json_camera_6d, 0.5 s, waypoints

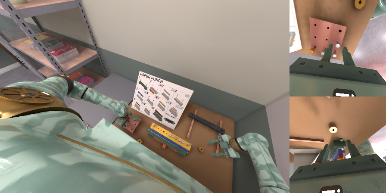R 417 327 605, -50 52 69, -4 78 -62, 55. L -137 198 716, 0 62 79, -52 67 -53, 32. Base. Camera 788, 0 -62 -78
{"right": {"position": [0.417, 0.327, 0.605], "rotation": [0.865, 0.335, 0.373, -0.035, 0.783, -0.621], "gripper": 0.055}, "left": {"position": [-0.137, 0.198, 0.716], "rotation": [0.853, 0.413, -0.320, -0.522, 0.668, -0.530], "gripper": 0.032}, "base": [0.000, 0.000, 0.000]}

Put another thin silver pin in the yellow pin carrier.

{"right": {"position": [0.418, 0.327, 0.605], "rotation": [0.865, 0.335, 0.373, -0.035, 0.783, -0.622], "gripper": 0.055}, "left": {"position": [-0.136, 0.215, 0.739], "rotation": [0.853, 0.413, -0.318, -0.522, 0.669, -0.529], "gripper": 0.032}, "base": [0.000, 0.000, 0.000]}
